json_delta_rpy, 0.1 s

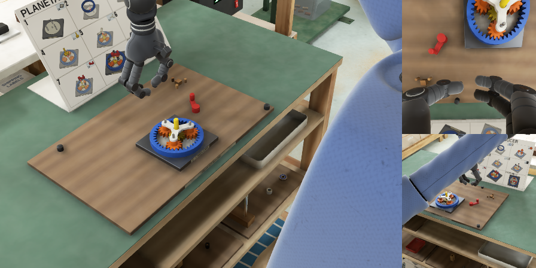R 769 -80 80, -1 0 -100, -4 100 0, 20, tips 0 -22 159, 15 21 160, -15 21 161. Camera -186 630 927, 55 -52 -65, -69 -72 -2

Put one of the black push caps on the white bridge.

{"arm": {"position": {"x": 18.6, "y": -7.0, "z": -7.2}}}
